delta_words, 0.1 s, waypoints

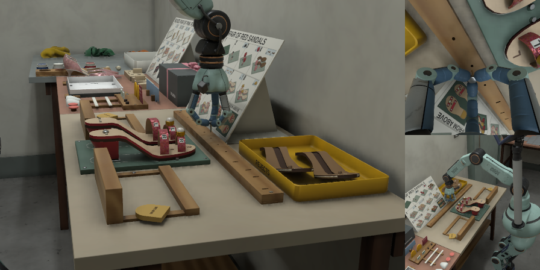R 25 325 1265, 1 100 0, -72 0 70, 9, tips 0 -12 131, 11 6 131, -11 6 132. Base. Camera 377, 0 27 96, 100 -1 0

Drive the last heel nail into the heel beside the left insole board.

R left 9 up 24 tipaway 0 close 9t500505496i492496494m507496495
